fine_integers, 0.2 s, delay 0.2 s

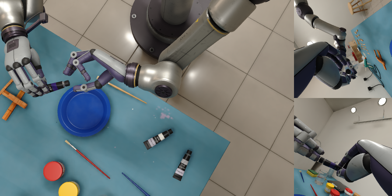R 766 30 938, 36 79 -50, 35 38 86, 3, tips 17 38 137, 23 58 138, 6 58 138, -12 56 134. L 697 82 942, 88 -44 -17, 43 90 -7, 32, tips 17 -28 136, 25 -76 138, 6 -76 138, -11 -31 88. Camera 716 345 1683, -13 -10 -99, -61 79 0
76641,2951,93824,7572,24926,14932,273,1688,3841,13733,2296,5765,13789,550,5763,13754,-1221,5596,13351,69664,8170,94201,3445,17243,-3863,3217,1659,-2752,13646,2472,-7622,13791,550,-7615,13792,-1090,-3080,8835

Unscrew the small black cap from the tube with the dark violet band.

76632,2946,93832,7574,24926,14934,0,2255,6406,12788,2192,3911,12944,550,5428,13589,-1236,5276,13203,69676,8212,94277,8347,15247,530,3259,1657,-2741,13696,2432,-7603,13785,550,-7623,13788,-1091,-3086,8852
